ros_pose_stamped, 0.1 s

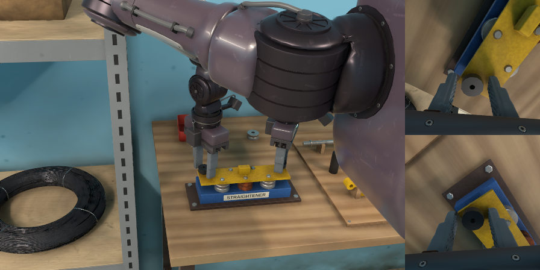R 477 31 77, 0 0 -100, -83 55 0, 41. L 487 219 77, 0 0 -100, -92 -40 0, 41. Base. Camera -343 430 656, 84 -21 -50, -22 -98 3
right_pose: {position: {x: 0.4767, y: 0.0305, z: 0.0768}, orientation: {x: -0.474, y: 0.881, z: 0.000, w: 0.000}}
right_gripper: {position: 0.0406}
left_pose: {position: {x: 0.4870, y: 0.2189, z: 0.0766}, orientation: {x: -0.835, y: 0.550, z: 0.001, w: 0.002}}
left_gripper: {position: 0.0405}
base: {forward: 0.0000, left: 0.0000, turn_left: 0.000}

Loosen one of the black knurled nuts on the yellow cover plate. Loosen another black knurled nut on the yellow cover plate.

right_pose: {position: {x: 0.4769, y: 0.0307, z: 0.0764}, orientation: {x: -0.251, y: 0.968, z: -0.001, w: 0.000}}
right_gripper: {position: 0.0006}
left_pose: {position: {x: 0.4865, y: 0.2194, z: 0.0767}, orientation: {x: -0.681, y: 0.733, z: 0.001, w: 0.001}}
left_gripper: {position: 0.0005}
